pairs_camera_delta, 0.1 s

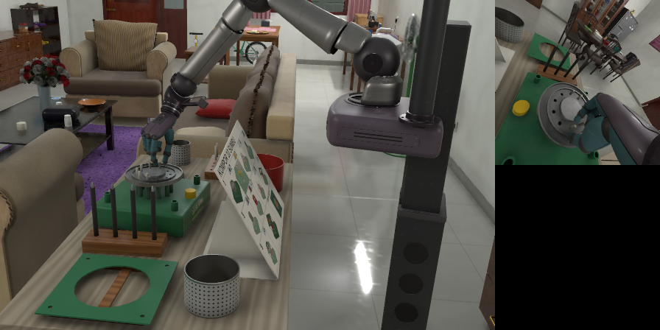R -252 -13 1500, -4 94 33, -60 24 -76, 9, tips 15 29 125, 15 64 125, 7 43 69, -10 41 62, -22 39 56. Base. Camera 666, 3 -94 -35

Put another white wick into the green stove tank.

position x=+0 y=-2 z=+0 grip=-1 thumb thumb_x=+0 thumb_y=+0 thumb_z=+0 index index_x=+0 index_y=+0 index_z=+0 middle middle_x=+0 middle_y=+0 middle_z=+3 ring ring_x=+0 ring_y=+0 ring_z=+2 little little_x=+1 little_y=+0 little_z=+2 | base forward=+0 left=+0 turn_left=+0.0
